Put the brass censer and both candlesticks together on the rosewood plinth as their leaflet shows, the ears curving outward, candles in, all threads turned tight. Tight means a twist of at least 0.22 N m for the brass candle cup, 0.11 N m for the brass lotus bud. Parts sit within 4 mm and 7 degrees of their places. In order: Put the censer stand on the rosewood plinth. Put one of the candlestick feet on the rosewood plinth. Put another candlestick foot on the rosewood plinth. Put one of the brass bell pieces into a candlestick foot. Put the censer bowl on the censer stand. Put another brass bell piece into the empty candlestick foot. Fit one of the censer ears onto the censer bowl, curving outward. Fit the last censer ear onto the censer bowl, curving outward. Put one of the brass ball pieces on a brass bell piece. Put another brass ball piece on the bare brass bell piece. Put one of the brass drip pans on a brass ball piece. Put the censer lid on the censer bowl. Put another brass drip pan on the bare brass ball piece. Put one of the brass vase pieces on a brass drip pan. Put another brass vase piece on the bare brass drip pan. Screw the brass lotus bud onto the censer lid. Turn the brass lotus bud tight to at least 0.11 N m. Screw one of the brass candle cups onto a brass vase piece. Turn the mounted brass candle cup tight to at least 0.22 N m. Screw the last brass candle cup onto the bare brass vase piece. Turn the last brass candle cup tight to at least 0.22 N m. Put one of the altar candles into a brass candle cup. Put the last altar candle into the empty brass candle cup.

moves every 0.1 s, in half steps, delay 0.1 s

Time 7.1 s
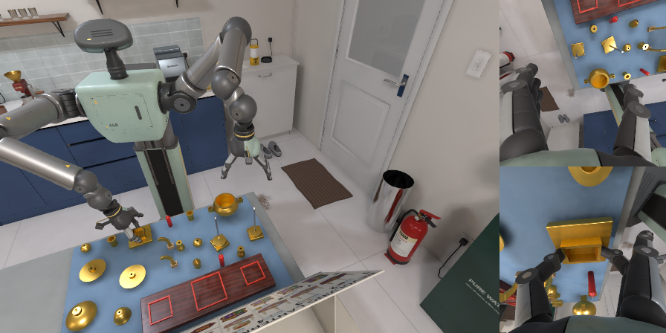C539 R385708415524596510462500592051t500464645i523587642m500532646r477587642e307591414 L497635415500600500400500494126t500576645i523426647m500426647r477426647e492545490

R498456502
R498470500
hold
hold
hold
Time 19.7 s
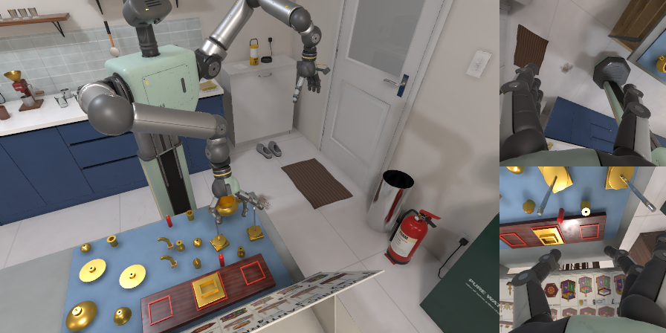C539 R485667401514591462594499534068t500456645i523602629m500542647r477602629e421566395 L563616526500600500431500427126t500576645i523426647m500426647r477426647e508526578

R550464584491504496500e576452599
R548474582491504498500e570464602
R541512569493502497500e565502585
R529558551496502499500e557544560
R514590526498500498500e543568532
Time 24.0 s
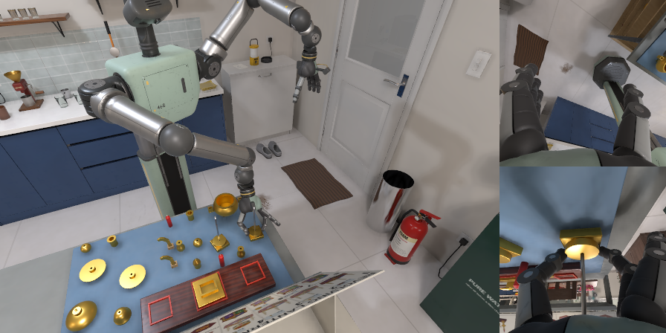C539 R503712418516587453595500532046t500467645i523594637m500530646r477594637e444603419 L563616526500600500431500427126t500576645i523426647m500426647r477426647e507526578

hold
R498494500500498498500
R498488500
R496476499t500522494i500501500r500501500
R496462499
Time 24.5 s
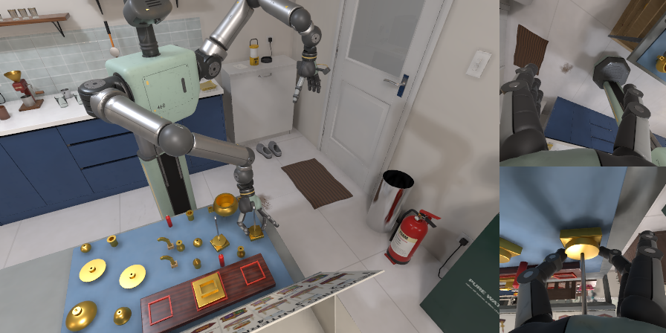C539 R503711418517587453594499533046t500467645i523588641m500530646r477588641e444601418 L563616526500600500431500427126t500576645i523426647m500426647r477426647e507526578

R496450501
R498446500
R496464501
hold
R498496500
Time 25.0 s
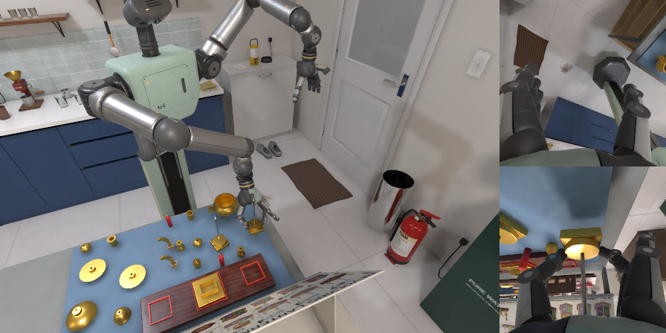C539 R503701418517587453594499533046t500467645i523587641m500530646r477587641e443596415 L563616526500600500431500427126t500576645i523426647m500426647r477426647e507526578

hold
R497496496
R494492479
R493488457
R492484432500498500500
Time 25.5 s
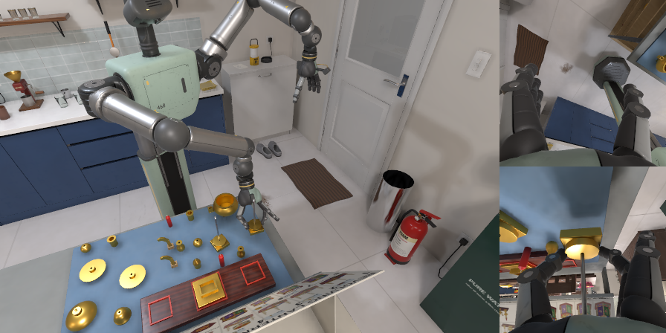C539 R503701416517587453594499533046t500467645i523587641m500530646r477587641e442595414 L563616526500600499431500427126t500576645i523426647m500426647r477426647e507526578

R493480418500496500500
R491478410500496500500e467478460
R491478408500496500500e468474462
R491478406e468478464
R489482408500496500500e468484466
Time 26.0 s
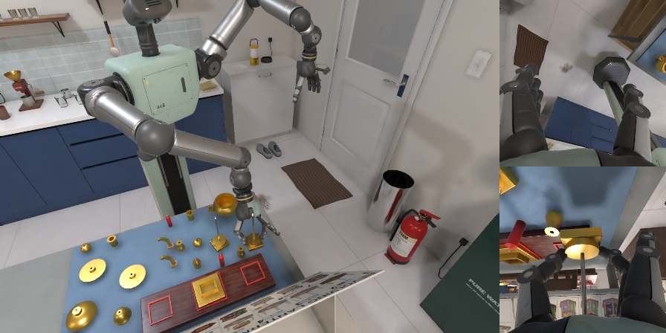C539 R502697394518587454593500536046t500467645i523587641m500530646r477587641e434590404 L563616526500600500431500427126t500576645i523426647m500426647r477426647e508526578

R492490412
R491504420500498500500e475516479
R494524450e483536487
R493536477
R497524496
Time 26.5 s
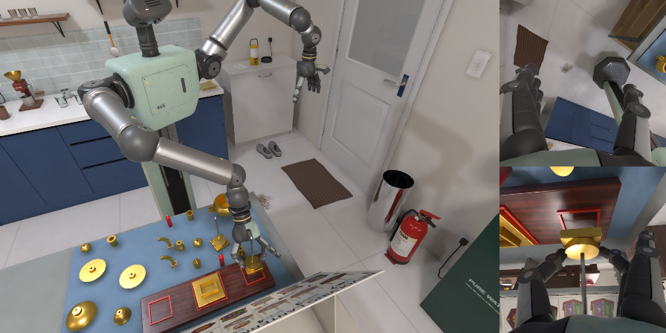C539 R501698373519587454593500538046t500467645i523587641m500530646r477587641e427592397 L563616526500600500431500427126t500576645i523426647m500426647r477426647e507526578

hold
R496496503
hold
hold
hold
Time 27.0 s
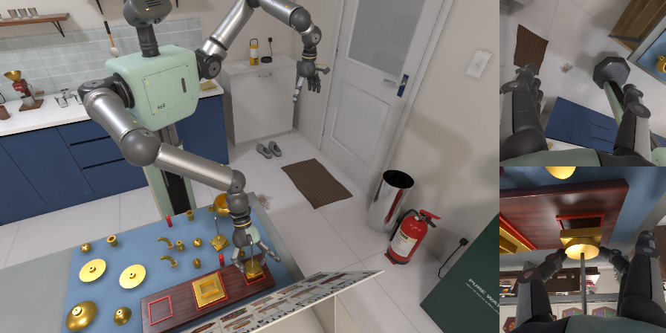C539 R501701372519587454593500538046t500467645i523587641m500530646r477587641e427594397 L563616526500600499431500427126t500576645i523426647m500426647r477426647e507526578

hold
R496498501
hold
hold
hold
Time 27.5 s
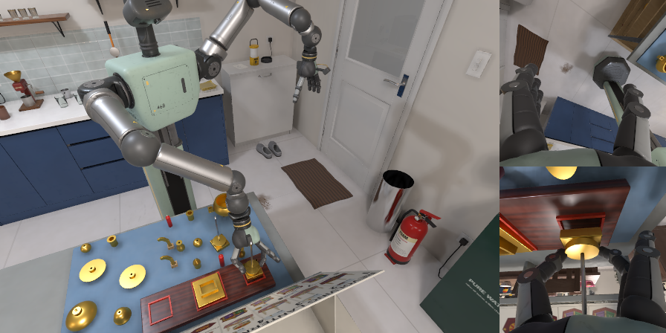C539 R501702372519587454593500538046t500467645i523587641m500530646r477587641e427595397 L563616526500600500431500427126t500576645i523426647m500426647r477426647e507526578

R498504500502498500500
R498512502
R496516503
R498512502
R496510501
R496508501
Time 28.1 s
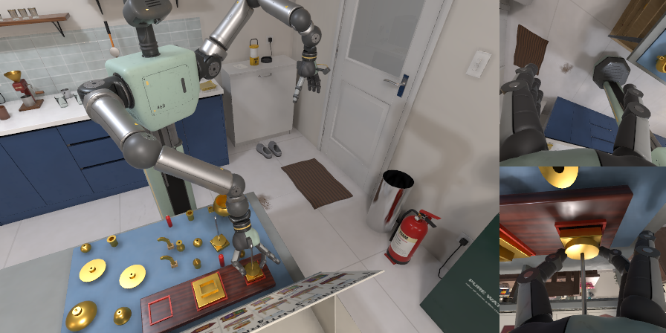C539 R501705372519587455592500538046t500467645i523587641m500530646r477587641e427597398 L563616526500600500431500427126t500576645i523426647m500426647r477426647e507526578

R496504499
hold
hold
R498500500t500512498i500501500m500483496r500501500
Rt500499500m500499500
Rm500501500
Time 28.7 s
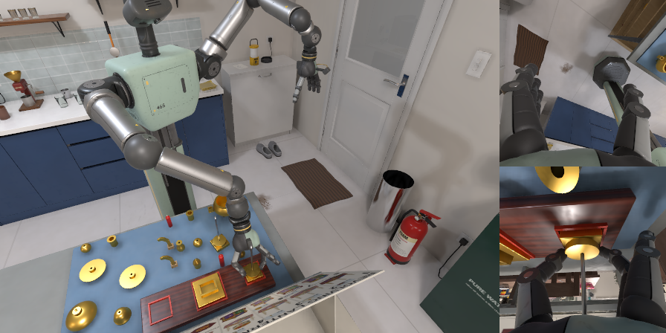C539 R501707372519587455592500538047t500466645i523588641m500531646r477588641e427598398 L563616526500600499431500427126t500576645i523426647m500426647r477426647e507526578

hold
Rt500500499m500501500
R496498503500498500500t500499500
R494484509t500496500m500505500
R489466517t500491500i500507495m500510500r500507495
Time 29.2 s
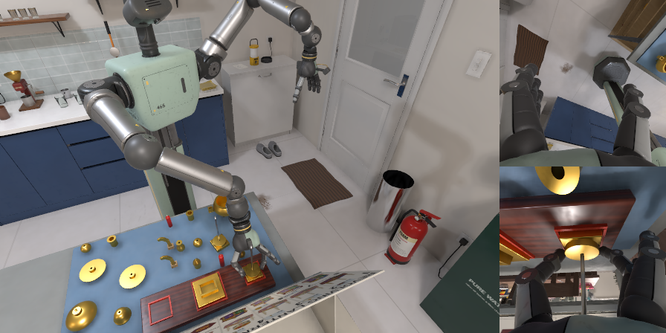C539 R500706373519587455592500539053t500463645i523588641m500534646r477588641e427597398 L563616526500600500431500427126t500576645i523426647m500426647r477426647e507526578

R486450523i500511492m500509500r500511492
R484440530t500495500i500511492m500505500r500511492
R482424539i500508493r500508493e492448491
R476414544i500505496r500505496e492442491
R475410546500496500500i500503497r500503497e484438491
